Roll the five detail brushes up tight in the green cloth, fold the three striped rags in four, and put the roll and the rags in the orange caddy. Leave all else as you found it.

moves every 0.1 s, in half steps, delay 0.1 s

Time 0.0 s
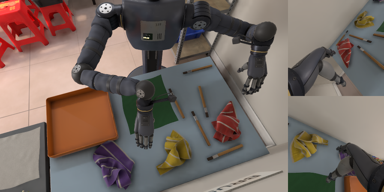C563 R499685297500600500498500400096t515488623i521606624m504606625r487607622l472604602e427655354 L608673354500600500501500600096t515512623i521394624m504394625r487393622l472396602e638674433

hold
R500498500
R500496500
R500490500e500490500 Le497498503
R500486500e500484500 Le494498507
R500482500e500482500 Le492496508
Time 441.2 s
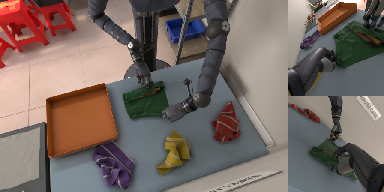C563 R497708372512591461532459415030t515525625i524570626m506569625r491540566l479539560e423665465 L526710328496599512595500530000t520447622i523431625m506445624r490457556l478458550e574635396

R503508497
R504504493
R502502490
R503502488
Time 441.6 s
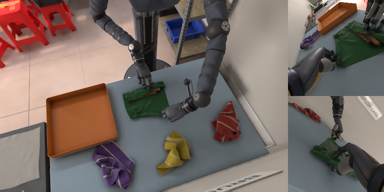C563 R498710371513591461532459415030t515525624i524570626m506569625r491540566l479539560e425666465 L526710328496599512595500530000t520447622i523431625m506445624r490457556l478458550e574635396

R503502488
R504500491t499499500
R504498491
R502498490
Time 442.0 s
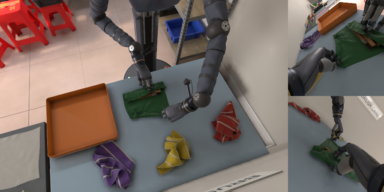C563 R499710369512591461532459414029t515525624i524570626m506569625r491540566l479539560e425667462 L526710328496599512595500530000t520447622i523431625m506445624r490457556l478458550e574635396

R502496492
R501494494
R503494497
R502496499
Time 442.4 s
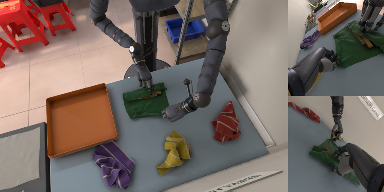C563 R499709367512591461532459415030t515524624i524570626m506569625r491540566l479539560e425667461 L526710328496599512595500530000t520447622i523431625m506445624r490457556l478458550e574635396

R500496498
hold
hold
hold
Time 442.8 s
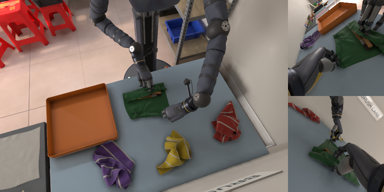C563 R499708367513591461532459415030t515524624i524570626m506569625r491540566l479539560e425668460 L526710328496599512595500530000t520447622i523431625m506445624r490457556l478458550e574635396

R500498500t500493500i500508499m500508500
R500496500500498502500t500489500i500511499m500511500
R500492502501498502500
R497488503501498502500m500505500
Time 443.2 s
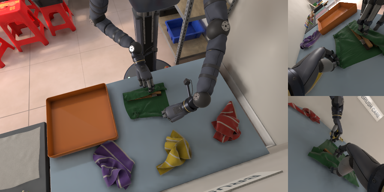C563 R499708367512591461533459415046t514517625i524578625m506577625r491540566l479539560e425668460 L526710328496599512595500530000t520447622i523431625m506445624r490457556l478458550e574635396

R497484503502498500500
R498482501503496503500
R497482497503494503500
R494484492505490505500
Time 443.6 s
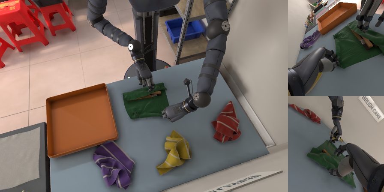C563 R499704368511592463536461415052t514513624i524580625m506580625r491540566l479539560e422667458 L526710328496599512595500530000t520447622i523431625m506445624r490457556l478458550e574635396

R489488485504484507500
R485490474506478508500
R483490465508474510500
R480490461507470512500
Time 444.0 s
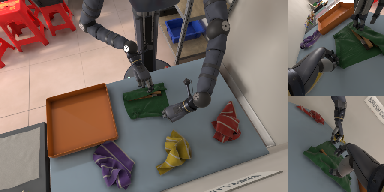C563 R496702364511594468549467419052t514513624i524580625m506580625r491540566l479539560e413666446 L526710328496599512595500530000t520447622i523431625m506445624r490457556l478458550e574635396

R480492461507468512500
R480494461508468510500
R478492460508468510500
R478492460508470510500
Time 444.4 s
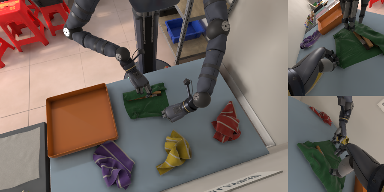C563 R492700355509597476569477432052t514513624i524580625m506580625r491540566l479539560e401657423 L526710328496599512595500530000t520447622i523431625m506445624r490457556l478458550e574635396

R480494461508470510500
R484496461508468510500
R486498462508466510500
R488500464508466508500
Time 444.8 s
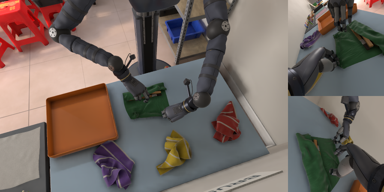C563 R487699347505598483585486449052t514513624i524580625m506580625r491540566l479539560e394643405 L526710328496599512595500530000t520447622i523431625m506445624r490457556l478458550e574635396

R488502464509466506500
R490504465509466504500
R492506465509466504500
R493506468509466504500
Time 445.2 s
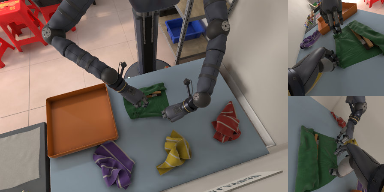C563 R484700339504599490596493472052t514513624i524580625m506580625r491540566l479539560e395634392 L526710328496599512595500530000t520447622i523431625m506445624r490457556l478458550e574635396

R494504466507464506500
R493504468507464506500
R495504470507468504500
R496504474505474503500
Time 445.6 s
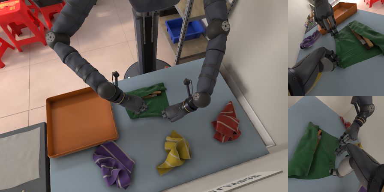C563 R483701332502600497600498497052t514513624i524580625m506580625r491540566l479539560e401635385 L526710328496599512595500530000t520447622i523431625m506445624r490457556l478458550e574635396

R496502483503480503500
R496500489503488503500
R499500496
R500502500500498500500
